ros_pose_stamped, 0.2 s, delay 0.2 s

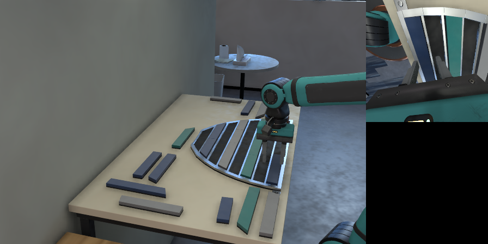R 322 -87 849, 0 -1 -100, 99 14 -1, 44. Camera 70 1096 1449, 41 -84 -37, -90 -44 -1
pose: {position: {x: 0.3216, y: -0.0874, z: 0.8495}, orientation: {x: 0.656, y: 0.755, z: -0.005, w: 0.002}}
gripper: {position: 0.0440}

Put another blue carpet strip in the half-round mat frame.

pose: {position: {x: 0.4233, y: -0.0529, z: 0.8704}, orientation: {x: 0.655, y: 0.756, z: -0.004, w: 0.001}}
